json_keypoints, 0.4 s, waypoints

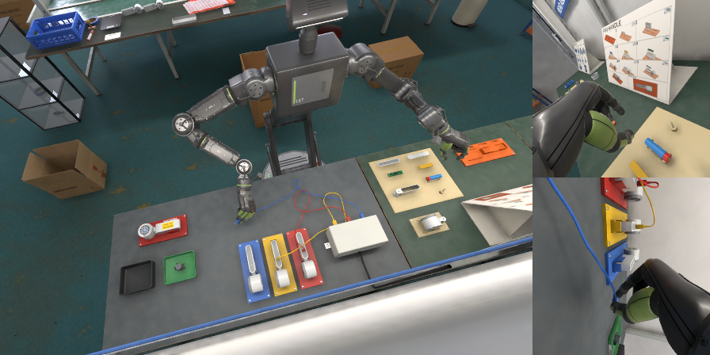R 438 -407 62, 36 -65 -67, 90 42 8, 1, tips 16 35 125, 16 58 126, 7 45 63, -10 42 56, -21 41 51. L 452 493 161, 28 17 -95, -47 -83 -29, 16, tips 15 -25 124, 15 -69 125, 6 -43 74, -10 -40 66, -21 -39 60. Base. Camera 823 -314 1043, -49 6 -87, 24 97 -7
{"right": {"points": [394.7, -329.2, 141.9, 428.2, -411.7, 60.7, 447.5, -402.8, 62.4], "thumb": [15.5, 35.1, 124.7], "index": [15.9, 57.7, 126.5], "middle": [6.6, 45.0, 63.4], "ring": [-9.7, 42.5, 56.2], "little": [-21.4, 41.3, 51.3]}, "left": {"points": [418.9, 472.7, 274.6, 443.7, 477.9, 156.0, 460.8, 507.8, 166.3], "thumb": [15.2, -25.0, 124.3], "index": [15.3, -68.8, 125.4], "middle": [6.3, -43.1, 73.8], "ring": [-9.8, -40.2, 66.2], "little": [-21.1, -39.2, 59.6]}, "base": [0.0, 0.0, 0.000]}

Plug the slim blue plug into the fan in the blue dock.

{"right": {"points": [420.6, -338.8, 186.9, 448.9, -404.2, 89.8, 467.8, -402.3, 96.2], "thumb": [16.7, 44.3, 122.2], "index": [17.4, 47.5, 123.3], "middle": [6.6, 44.2, 63.2], "ring": [-9.9, 42.0, 56.5], "little": [-21.7, 42.1, 51.4]}, "left": {"points": [419.1, 472.6, 274.5, 443.9, 477.8, 155.9, 460.9, 507.7, 166.2], "thumb": [15.0, -24.3, 124.3], "index": [15.3, -68.3, 125.3], "middle": [6.3, -43.3, 74.0], "little": [-21.7, -39.3, 59.1]}}
